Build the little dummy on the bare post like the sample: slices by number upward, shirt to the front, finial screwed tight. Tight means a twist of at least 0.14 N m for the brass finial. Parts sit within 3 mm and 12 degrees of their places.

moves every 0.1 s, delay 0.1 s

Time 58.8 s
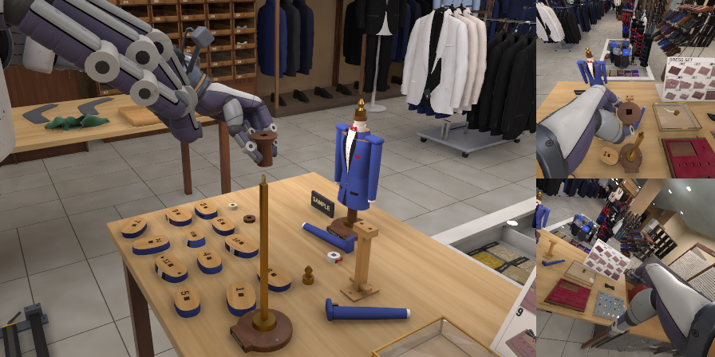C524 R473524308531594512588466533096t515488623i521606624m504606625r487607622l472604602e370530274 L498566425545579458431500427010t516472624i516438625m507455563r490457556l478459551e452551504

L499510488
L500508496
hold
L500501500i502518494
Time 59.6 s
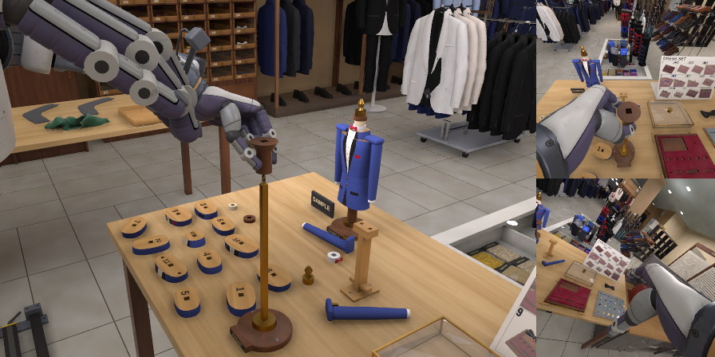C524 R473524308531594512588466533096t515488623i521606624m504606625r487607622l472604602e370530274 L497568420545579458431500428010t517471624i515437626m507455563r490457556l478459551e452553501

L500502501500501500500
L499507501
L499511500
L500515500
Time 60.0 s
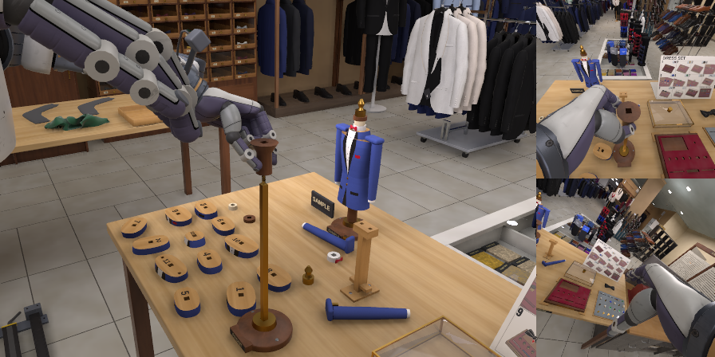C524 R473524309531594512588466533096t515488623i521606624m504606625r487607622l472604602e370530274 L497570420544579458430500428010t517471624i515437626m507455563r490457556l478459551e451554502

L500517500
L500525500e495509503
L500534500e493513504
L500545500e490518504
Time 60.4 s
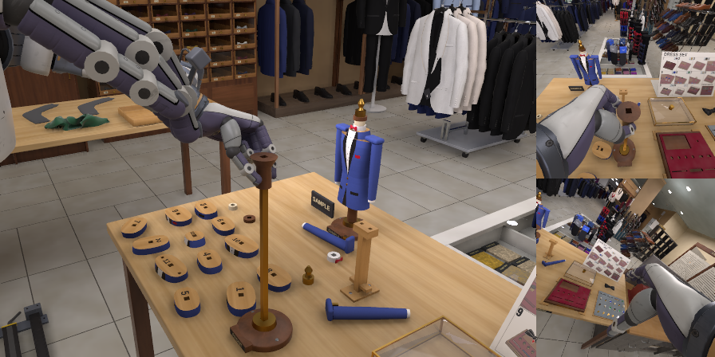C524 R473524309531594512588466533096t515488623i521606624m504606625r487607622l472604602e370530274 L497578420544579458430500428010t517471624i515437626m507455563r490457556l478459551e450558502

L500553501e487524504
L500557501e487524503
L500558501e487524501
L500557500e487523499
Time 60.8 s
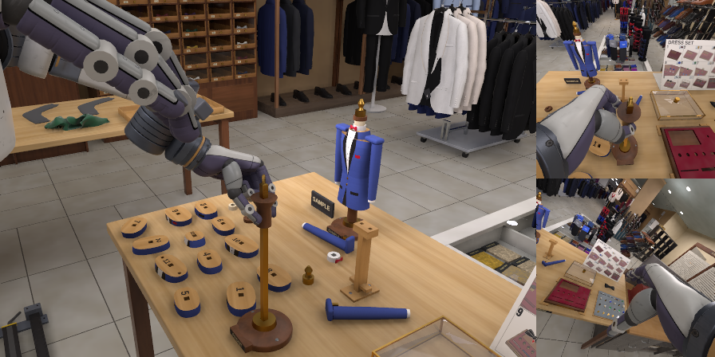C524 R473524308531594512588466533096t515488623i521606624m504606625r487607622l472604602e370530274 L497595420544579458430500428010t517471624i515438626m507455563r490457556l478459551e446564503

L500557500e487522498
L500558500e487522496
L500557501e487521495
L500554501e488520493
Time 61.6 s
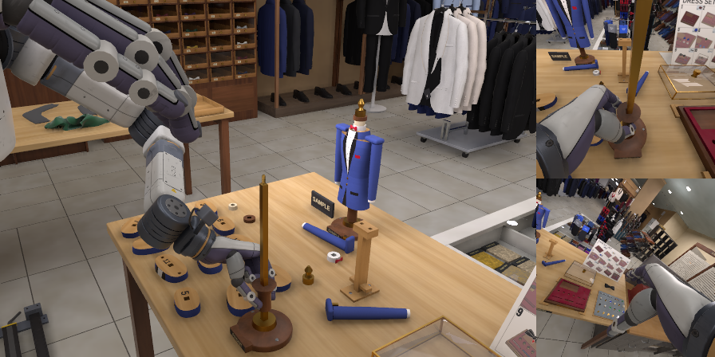C524 R473524308531594512588466533096t515488623i521606624m504606625r487607622l472604602e370530274 L497638420544579458430501428010t517471624i515438626m507455563r490457556l478459551e437581499

L500508500t500485496i502515495
L500503500t501495499i501505499
Lt501501500i500499500
Lt501503500i500497500
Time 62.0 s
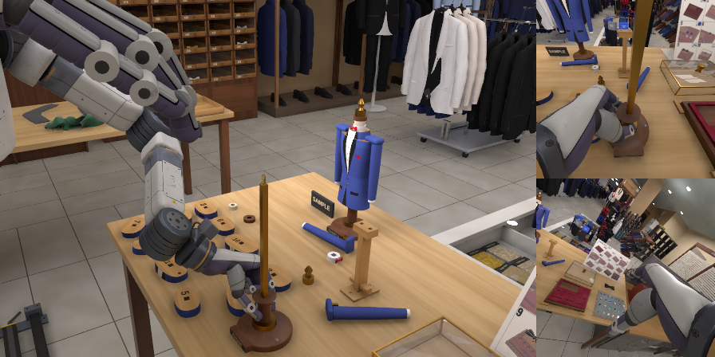C524 R473524309531594512588466533096t515488623i521606624m504606625r487607622l472604602e370530274 L497641420544579458430500428011t516472624i515437626m507455563r490457556l478459551e436582498

Lt500505500i500495500
Lt499509500i500489500m500501505r500502503l500500503
Lt499505500i500492500m500501504r500501503l500501503
Lm500500506r500502506l501502506
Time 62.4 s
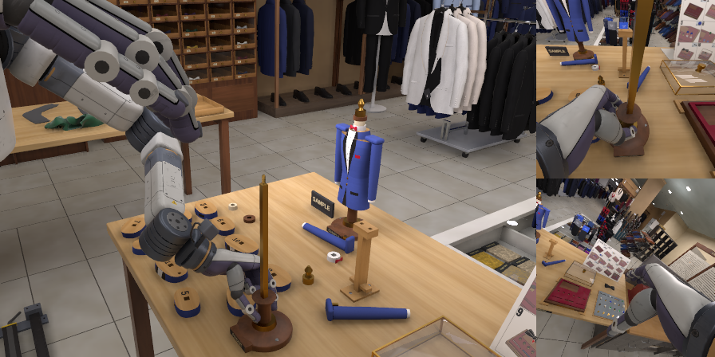C524 R473524309531594512588466533096t515488623i521606624m504606625r487607622l472604602e370530274 L497641420544579458430500428022t516479624i515428626m507456565r490458558l478459552e436582498

L498497502m500500506r500501504l501501504
L492486508m500500506l500500503
L485474515500501500500t499506500i500494500m500501504r500500502l500500502e498489523
L481467521501504501500t499513500i500487500r500500502e498482533
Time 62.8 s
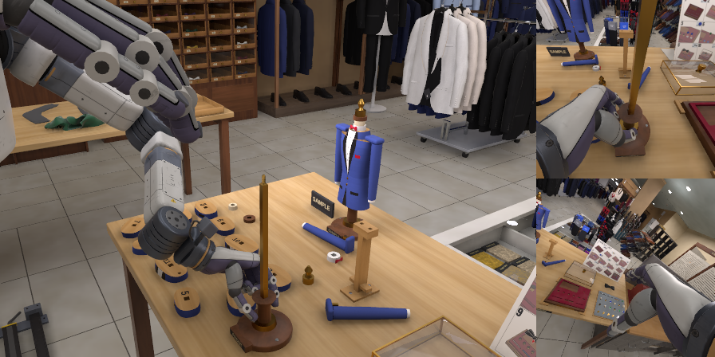C524 R474524308531594512588466533096t515488623i521606624m504606625r487607622l472604602e370530274 L495638422544579457430500428024t516480624i515426626m507456572r490459562l478460557e435580502

L481469524502509502500m500500501r500500502e496477539
L484481525504516504500r500500502l501500501e493473542
L489493524506523505500e492470542
L492502523508526506500e492469538
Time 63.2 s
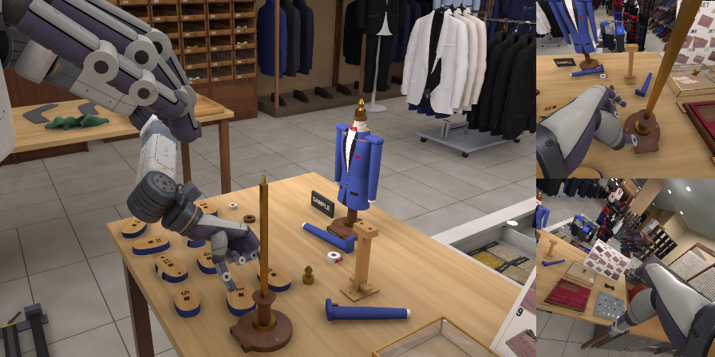C524 R473524309532594512588466533096t515488623i521606624m504606625r487607622l472604602e370530274 L488628431535582455421500439043t515493624i515414626m507456574r490459565l479461559e433570517

L493506521508527505500e492470533
L494511519509527504500
L496517518508526503500
L500523514506519502500
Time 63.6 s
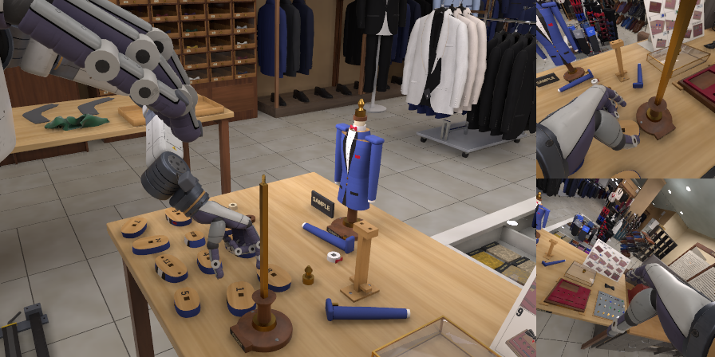C524 R473524309532594512588466533096t515488623i521606624m504606625r487607622l472604602e370530274 L485632438514589456404500470043t515493624i515413626m507456574r490459565l479460559e431561528

L504524509504511501500
L503518504
hold
L500501500500500500500
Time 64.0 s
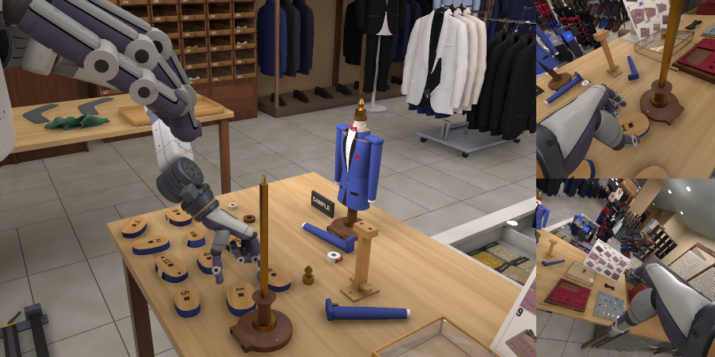C524 R473524309531594512588466533096t515488623i521606624m504606625r487607622l472604602e370530274 L485639442507591459401500484043t515493624i515413626m507456574r490459565l479460559e430561528

hold
hold
L501508500
L501520500t501498500e501508494
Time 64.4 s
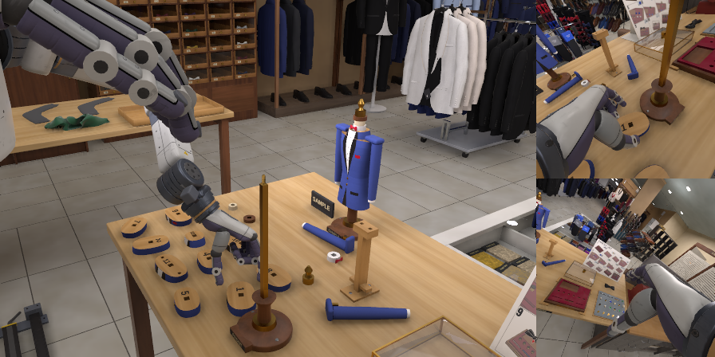C524 R473524309532594512588466533096t515488623i521606624m504606625r487607622l472604602e370530274 L485639442507591459401500484043t515493624i515413626m507456574r490459565l479460559e430561528

L501527500t501494500i500504500
L500525500t500494500
L500518500
Lt500497500i500504500
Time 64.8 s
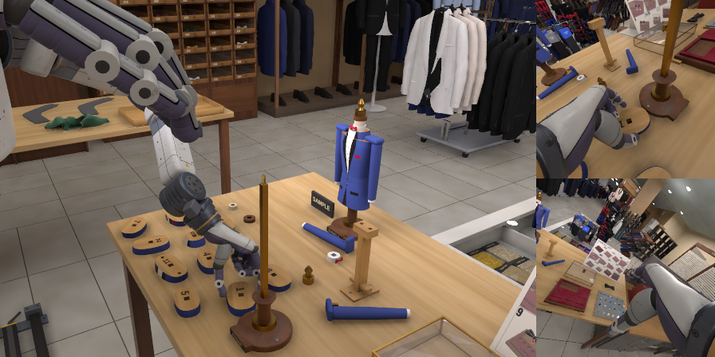C524 R473524308531594512588466533096t515488623i521606624m504606625r487607622l472604602e370530274 L486648442506591459401500484036t515488624i515417626m507456574r490459565l479460559e430566525

Lt500502500i500504500
Lt500501500i500500499
Lt500492499i500507499m500500499r500500499
Lt501483498i501514498m500500497r500500497l500500497
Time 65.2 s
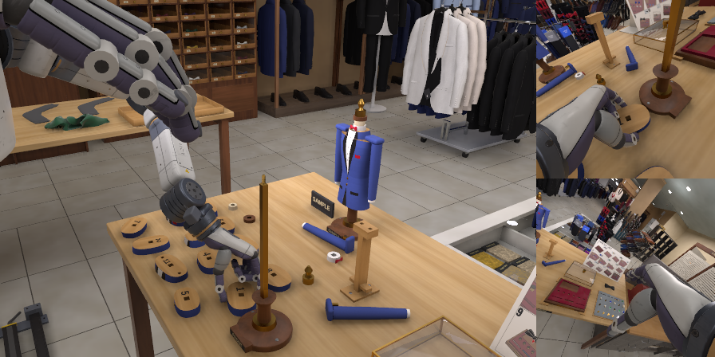C524 R473524309531594512588466533096t515488623i521606624m504606625r487607622l472604602e370530274 L486650442507591459401500484035t515488624i515419625m507456574r490459565l479460559e430566525

Lt501479497i502519497
Lt501481497m500500497r500500497
Lt501479497i502522497m500500497r500500497l501499498
Lm500500497l501499498
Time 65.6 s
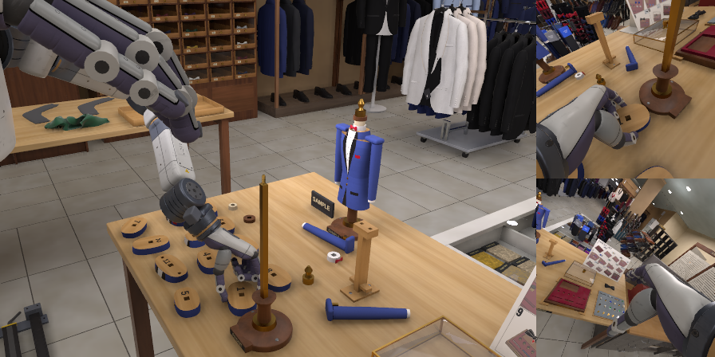C524 R473524309531594512588466533096t515488623i521606624m504606625r487607622l472604602e370530274 L486650442507591459401500484033t515486624i516420625m507456570r490459561l479460556e430566525

Lm500500497r500500497l501499498
L500497500m500500497l500500498
L500485500m500500497r500499497l500500498
L500470499500499500500e504483508
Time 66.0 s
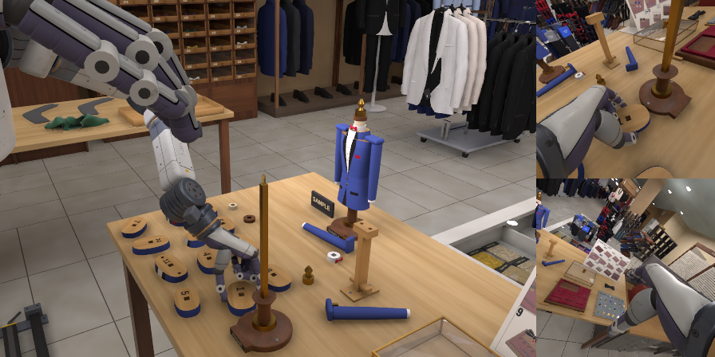C524 R473524309531594512588466533096t515488623i521606624m504606625r487607622l472604602e370530274 L486648442507591459401500484033t515486624i515420625m507456566r490459558l479459553e430565525

L500456499500497500500m500500497r500499498l500499498e505476511
L500449499500496500500e505474511
L500445499500495500500e504474510
L501442498500494500500m500499499r500499499e504476508
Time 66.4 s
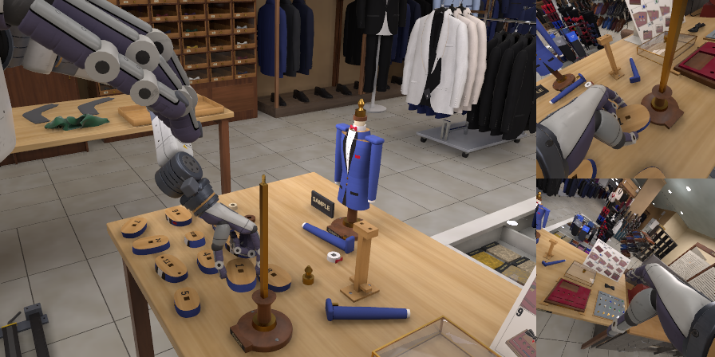C524 R473524309531594512588466533096t515488623i521606624m504606625r487607622l472604602e370530274 L486629441509591459402500479033t515486624i515420625m507456563r490458556l478459551e431556529

L500442498500494501500e505475506
L501442498500494501500e506475504
L501441498500494500500e507473503
L501442498500493500500e508474501
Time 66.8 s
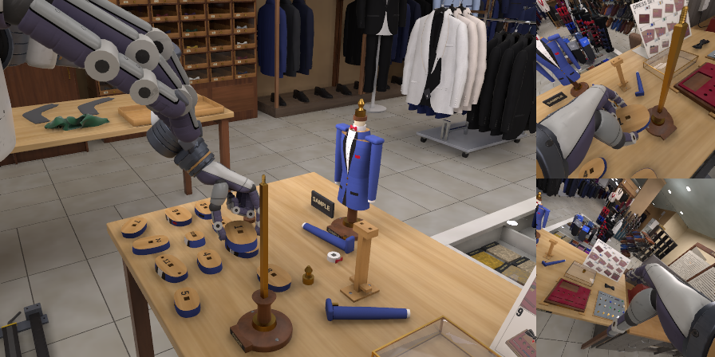C524 R473524309532594512588466533096t515488623i521606624m504606625r487607622l472604602e370530274 L486607441512591460404500471033t515486624i515420625m507455562r490458556l478458551e433547531

L500443498500493500500e509474498
L500442498500494500500e508474498
L501442498500494500500e509473495
L502442497500494500500e510470494
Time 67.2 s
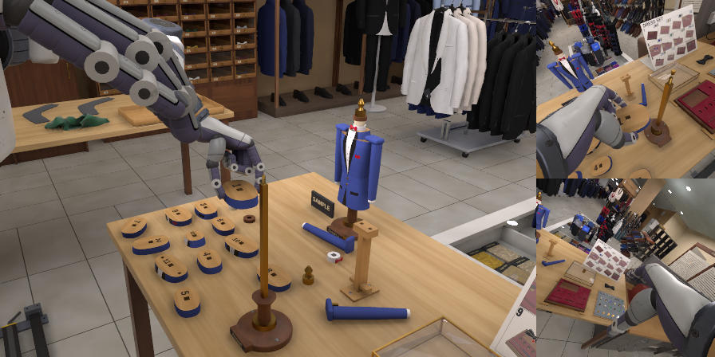C524 R473524309531594512588466533096t515488623i521606624m504606625r487607622l472604602e370530274 L487585440516591461407500463033t515486624i515420625m507455562r490458556l478458551e436537531

L503444492500493501500
L507449485500493501500
L515462471500493500500
L522479459500493500500
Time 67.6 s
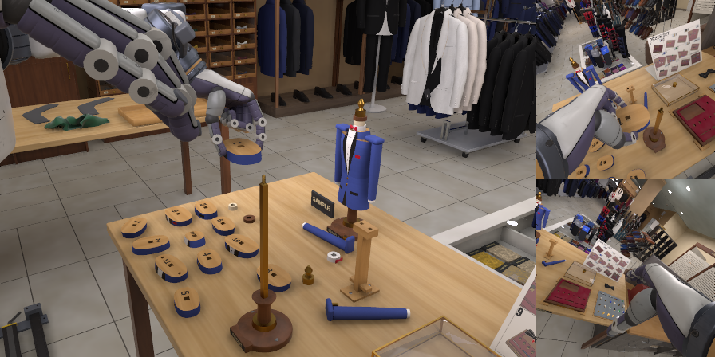C524 R473524309532594512588466533096t515488623i521606624m504606625r487607622l472604602e370530274 L489566435519591462411500454033t515486624i515420625m507455562r490458556l478458551e444527524

L524493454500493500500e533493449
L521502459500494500500
L513512475
L505517490
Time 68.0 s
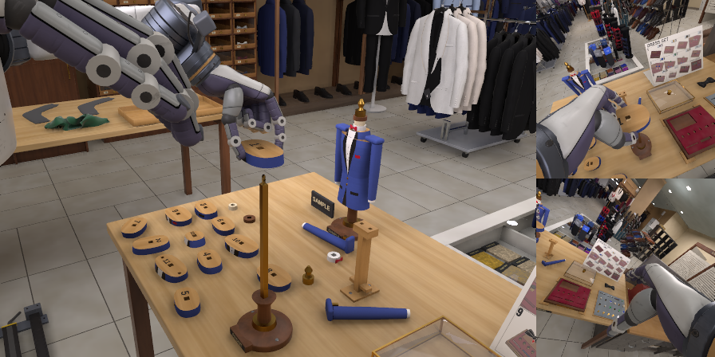C524 R474524308531594512588466533096t515488623i521606624m504606625r487607622l472604602e371530274 L497565420522591464415500448033t515486624i515420625m507455562r490458556l478458551e454526506

L500514500
L499506502t503478496
hold
hold
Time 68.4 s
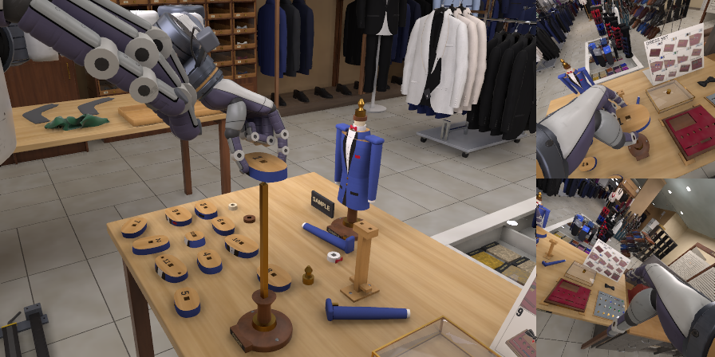C524 R473524309532594512588466533096t515488623i521606624m504606625r487607622l472604602e371530274 L497569420522591464415500448033t516486624i515420625m507455562r490458556l478458551e454529506

hold
hold
L500501501
L500502502
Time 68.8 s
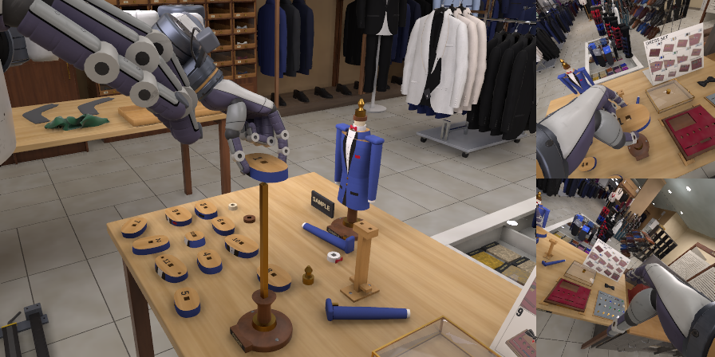C524 R473524308531594512588466533096t515488623i521606624m504606625r487607622l472604602e371530274 L497569420522591464415500448033t516486624i515420625m507455562r490458556l478458551e454529506

L500507501500501500500t501479496
L500511500
L499515500
L499517500
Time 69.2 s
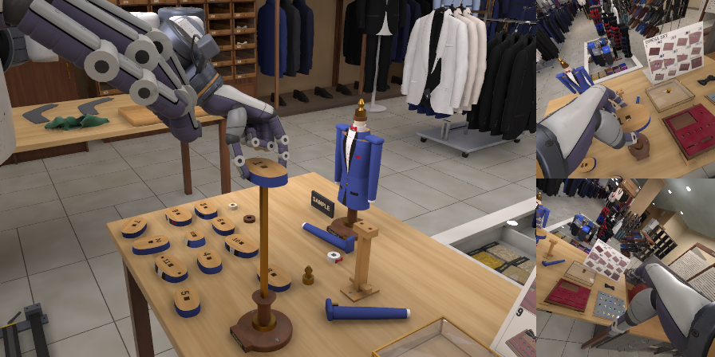C524 R473524308531594512588466533096t515488623i521606624m504606625r487607622l472604602e371530274 L497573420522591464414500449033t516486624i515420625m507455562r490458556l478458551e454531507

L500524500e499510500
L500533500e499514499
L500544500e499519497
L500552500
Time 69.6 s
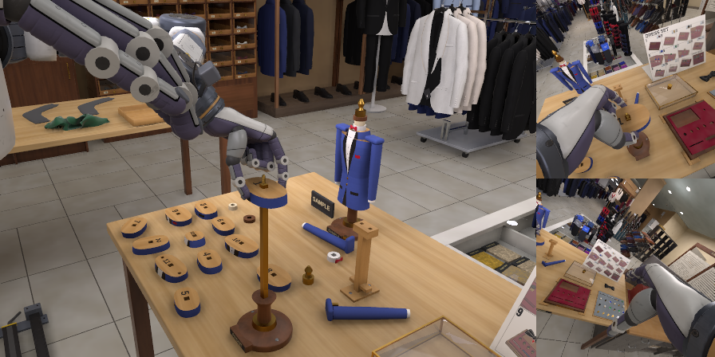C524 R473524309531594512588466533096t515488623i521606624m504606625r487607622l472604602e370530274 L497585420522591464414500449033t516486624i515420625m507455562r490458556l478458551e453536506

L501555500
L500557500e496530495
L500556501e496527493
L499555500
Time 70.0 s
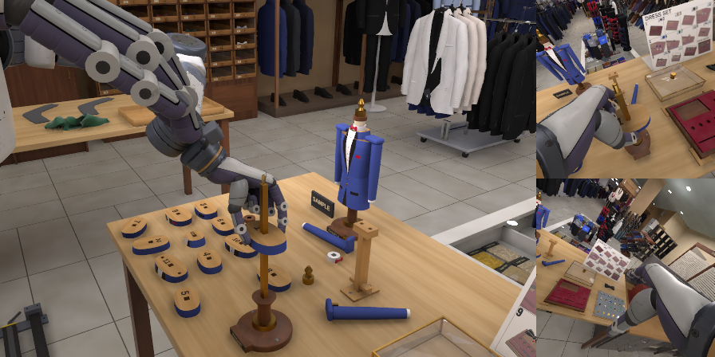C524 R473524309531594512588466533096t515488623i521606624m504606625r487607622l472604602e370530274 L497606420521591464414500449033t516486624i515420625m507455562r490458556l478458551e452547505

L499553500
L499551500t500479496e494527492
L500540500e496519493
L500528501
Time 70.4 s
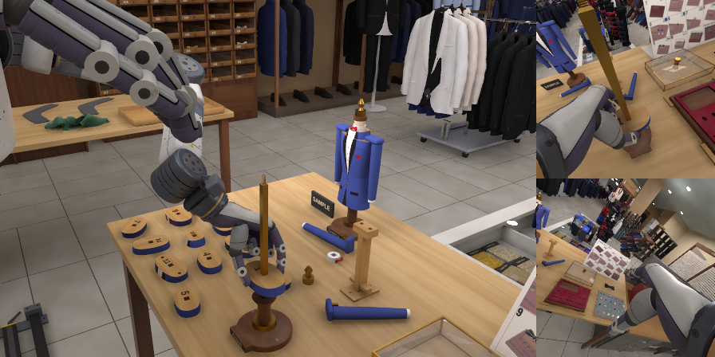C524 R473524309531594512588466533096t515488623i521606624m504606625r487607622l472604602e370530274 L497625420521591464414500449033t515486624i515420625m507455562r490458556l478458551e450557502

L500515500
L499508500t501484498i501516498
Lt500495500i500505500
L500502500t500501500i500499500
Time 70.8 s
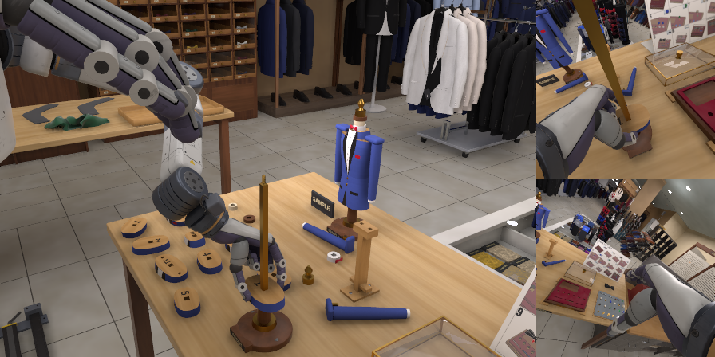C524 R473524309531594512588466533096t515488623i521606624m504606625r487607622l472604602e370530274 L497629420522591463414500449034t515487624i515420626m507455562r490458556l478458551e449560501

Lt500503500i500497500
Lt500505500i500495500
Lt500507500i500494500m500501505r500500503l500501501
Lt500504500i500496500m500501506r500501504l500502505
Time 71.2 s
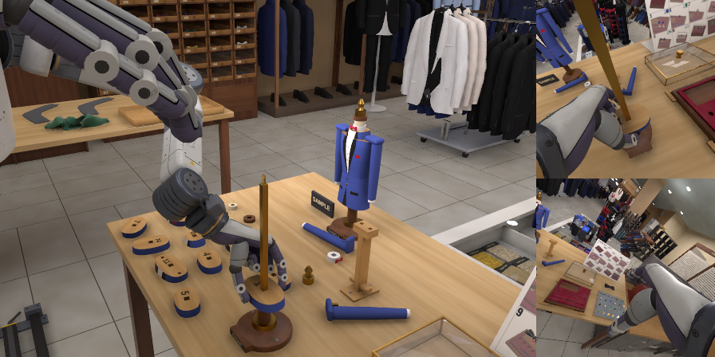C524 R473524309531594512588466533096t515488623i521606624m504606625r487607622l472604602e370530274 L497630420522591464414500449042t515492624i515414626m507456564r490458557l478459551e449560501

Li500499500m500499507r500502507l500501504
L498495504m500500506r500500504l500501503
L494487510m500500505r500500503l500500502
L489477519t500496500i500502500m500501504r500501504l501501504
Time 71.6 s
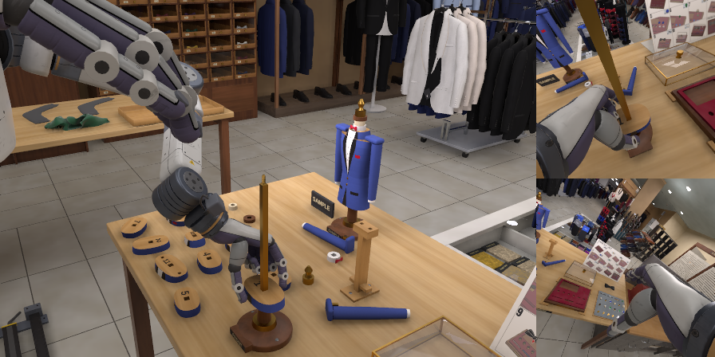C524 R473524308531594512588466533096t515488623i521606624m504606625r487607622l472604602e370530274 L496628421522591464414500449044t515494624i515413626m507456572r490459563l478460556e449559503

L484470527t501490500i501507500m500501500r500501502l501500502e493480529
L485463526t500496500i500503500m500500501r500501502l501500502e493475530
L490456517t500503500i500498500e497473521
L496456506
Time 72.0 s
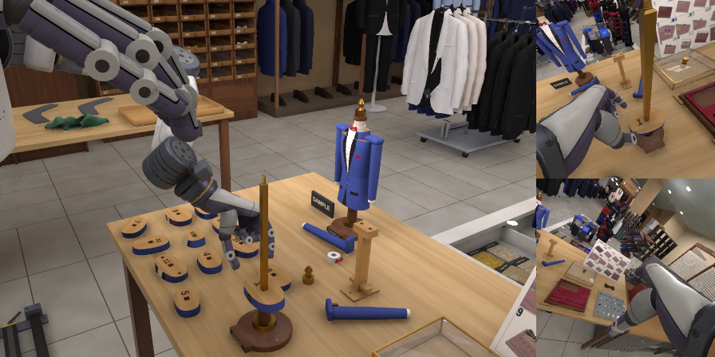C524 R473524309532594512588466533096t515488623i521606624m504606625r487607622l472604602e370530274 L491615430522590464414500449037t515489624i515417626m507456574r490460566l479461559e446551514

L500462500
L501475499
L501488500
hold
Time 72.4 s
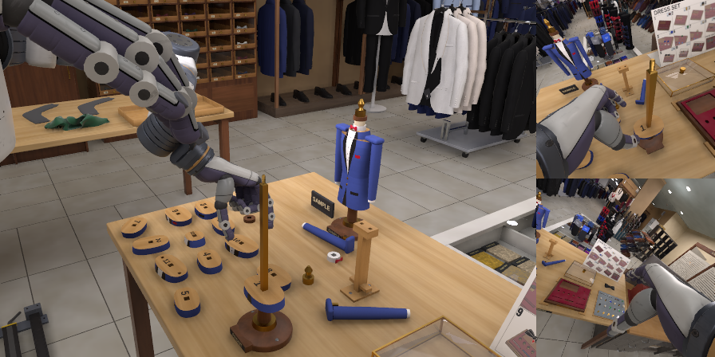C524 R473524308531594512588466533096t515488623i521606624m504606625r487607622l472604602e370530274 L491604430522591464414500449042t515492624i515414626m507456574r490460566l479461559e447546515

hold
L500500500
hold
L499501500501500501500
L498503502502501502500
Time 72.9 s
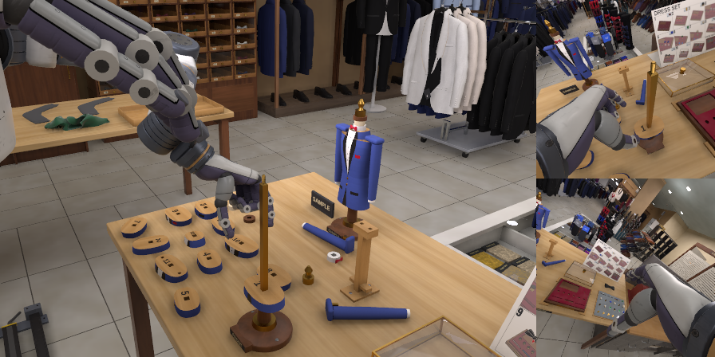C524 R473524309531594512588466533096t515488623i521606624m504606625r487607622l472604602e370530274 L491604430522591464414500449042t515492624i515414626m507456574r490460566l479461559e447546515

L497506506504503503500
L496509510505504504500
L493512514507506506500
L491515516509507508500
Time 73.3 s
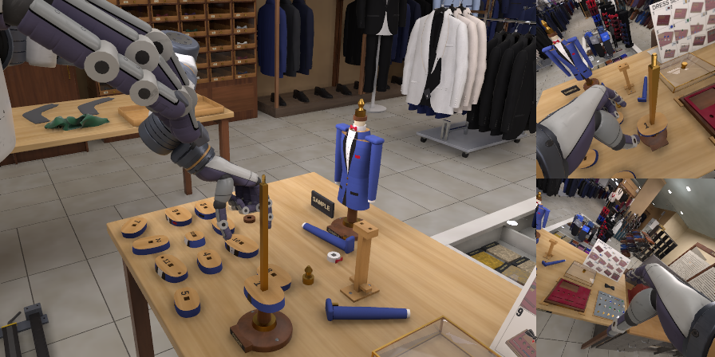C524 R473524309531594512588466533096t515488623i521606624m504606625r487607622l472604602e370530274 L489606433516593468412499452042t515492624i515414626m507456574r490460566l479461559e446545517

L488517520511509510500
L486519523511511512500e492497512
L482520526511513514500e489498516
L479521529512515516500e489498515
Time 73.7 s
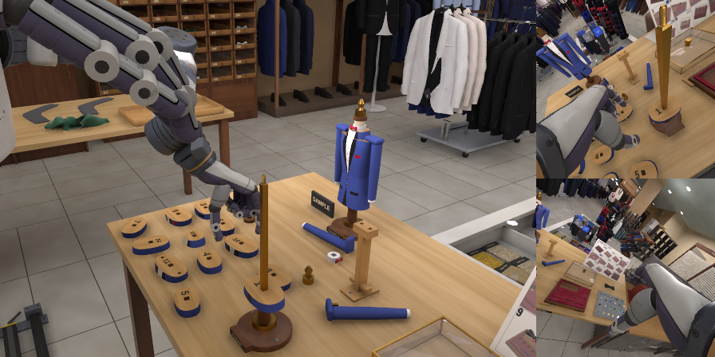C524 R473524308532594512588466533096t515488623i521606624m504606625r487607622l472604602e370530274 L484613441500598480408492463042t515492624i515414626m507456574r490460566l479461559e443544521

L477521530511516517500e489496515
L475520532510518518500e488495515
L471519533508519519500e485495518
L469517533507520520500e485494518
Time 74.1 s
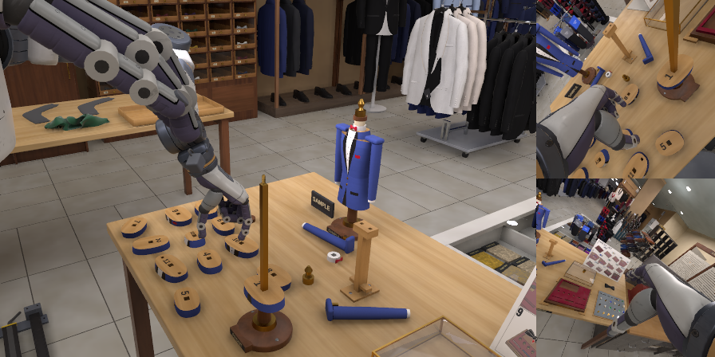C524 R473524309531594512588466533096t515488623i521606624m504606625r487607622l472604602e370530274 L474621453475597497405475481042t515492624i515414626m507456574r490460566l479461559e438542528

L467515532504521520500e483496518
L466513532502522521500e482495519
L465510531498523520500e479495520
L466508530495523519500e479493519
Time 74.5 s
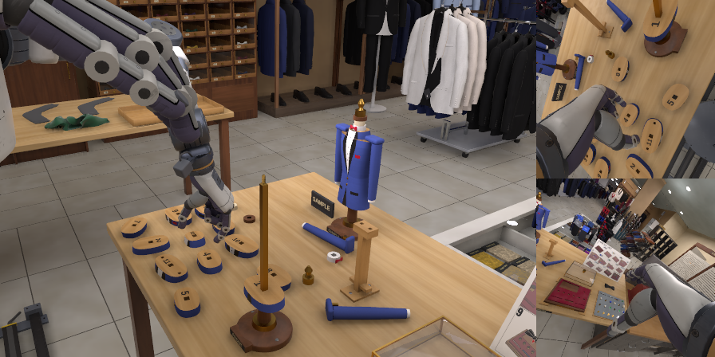C524 R473524309531594512588466533096t515488623i521606624m504606625r487607622l472604602e370530274 L460627466451587512413450505042t515492624i515414626m507456574r490460566l479461559e431540535

L467505527493522518500e479494518
L467504525490521516500e479494516
L468502522487521514500e477494517
L470500520484520512500e475494517
